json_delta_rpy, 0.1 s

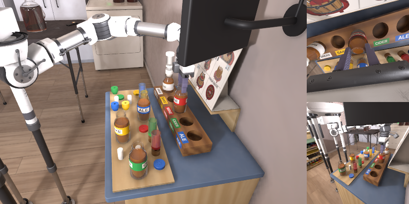R 821 120 162, 0 0 -100, 17 -99 0, 37. Base. Camera 674 -652 606, 3 83 -56, 100 -3 1

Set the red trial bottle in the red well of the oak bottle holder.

{"arm": {"position": {"x": 0.2, "y": -0.1, "z": -6.4}, "grip": 0.28}}
